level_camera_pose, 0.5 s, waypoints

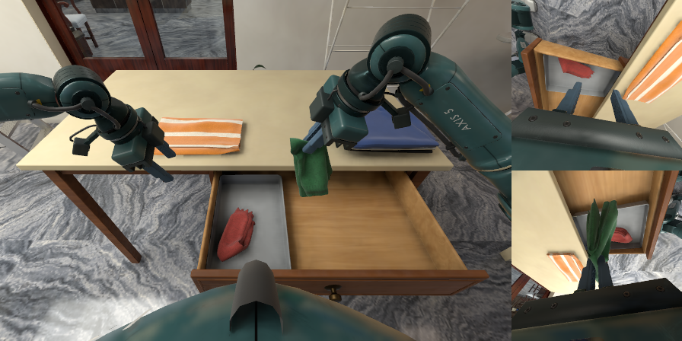R 106 284 348, -31 91 27, -1 28 -96, 7. L -195 352 359, 27 93 23, -11 -20 97, 54. Base. Head 0 46. Camera 637, 0 72 70, 100 0 0
R526571337469591527499528404007 L451588340527593523489480597054 B500500500 E500500

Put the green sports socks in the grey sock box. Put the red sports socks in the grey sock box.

R507604361449583525522540411007 E501500
